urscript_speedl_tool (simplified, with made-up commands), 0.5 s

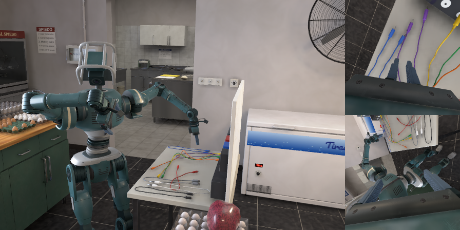R -256 360 1316, 18 62 76, -18 78 -60, 110. L 189 685 1981, 21 98 0, -2 1 -100, 21. Base. Camera 771, 1 24 97, 100 -2 0

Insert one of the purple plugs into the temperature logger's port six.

right: speedl(in_tool([0.000, 0.000, 0.000, 0.00, 0.00, 0.00]), a=5)
right: rq_move(0)
left: speedl(in_tool([0.162, 0.008, 0.107, -0.03, 0.22, 0.14]), a=5)
left: rq_move(207)
set_base([0.000, 0.000, 0.000])
